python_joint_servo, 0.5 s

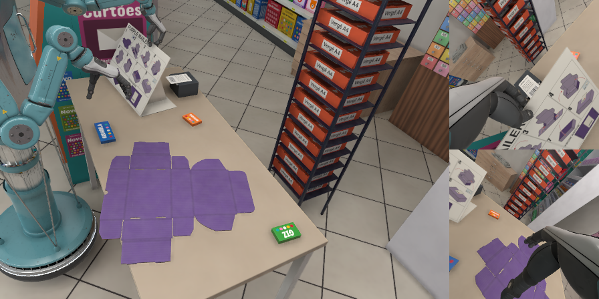R joints 16 15 -22 141 4 -114 28, 372 -171 299, 0 0 -100, 100 0 0, 96, tips 15 -12 123, 21 106 124, 4 106 125. L joints 56 27 -31 64 37 -89 18, 577 312 258, -34 -4 -94, -94 -9 34, 0, tips 16 -40 123, 20 -54 124, 5 -51 125. Torso joints 443. Base. Camera 387 -1148 897, 31 70 -64, 95 -29 13
right.servo_j([0.277, 0.258, -0.380, 2.463, 0.075, -1.984, 0.481])
right.gripper.move(0.096)
right.move_thumb(0.015, -0.012, 0.123)
right.move_index(0.021, 0.106, 0.124)
right.move_middle(0.004, 0.106, 0.125)
left.servo_j([0.986, 0.479, -0.541, 1.121, 0.650, -1.560, 0.309])
left.gripper.move(0.000)
left.move_thumb(0.016, -0.040, 0.123)
left.move_index(0.020, -0.054, 0.124)
left.move_middle(0.005, -0.051, 0.125)
torso.move(0.443)
base.move(0.000, 0.000, 0.000)

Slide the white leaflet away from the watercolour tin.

left.servo_j([0.958, 0.510, -0.537, 1.180, 0.699, -1.569, 0.208])
left.move_thumb(0.016, -0.052, 0.118)
left.move_index(0.020, -0.046, 0.121)
left.move_middle(0.005, -0.044, 0.122)
